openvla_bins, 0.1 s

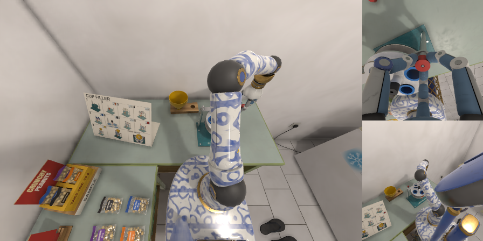R 365 -85 707, -1 57 82, 59 67 -45, 20, tips 0 -18 145, 17 6 145, -15 11 145. Base. Camera 757, 0 -57 -82

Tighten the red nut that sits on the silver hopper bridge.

129 128 128 128 136 140 9 129 127 129 128 128 128 127 127 129 128 128 128
